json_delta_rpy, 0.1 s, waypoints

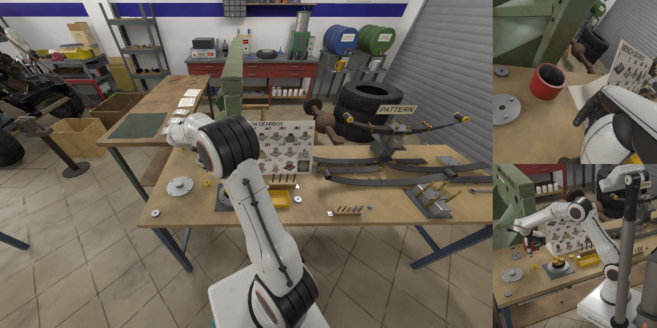R 688 1 92, -1 0 -100, 29 -96 -1, 42, tips 21 23 177, 22 110 178, 8 62 106, -14 57 94, -31 56 85. Base. Camera 17 122 720, 66 -31 -69, -42 -91 0

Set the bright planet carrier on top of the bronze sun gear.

{"arm": {"position": {"x": 54.8, "y": 12.4, "z": -7.4}, "rotation": {"roll": 0.2, "pitch": -0.6, "yaw": 12.3}, "thumb": {"thumb_x": 0.0, "thumb_y": -0.1, "thumb_z": 0.0}, "index": {"index_x": -0.3, "index_y": 0.4, "index_z": 0.2}, "middle": {"middle_x": -0.1, "middle_y": 0.0, "middle_z": 0.6}, "ring": {"ring_x": -0.1, "ring_y": 0.1, "ring_z": 0.5}, "little": {"little_x": 1.3, "little_y": 0.2, "little_z": -0.3}}, "base": {"forward": -0.3, "left": -0.4, "turn_left": 0.0}}
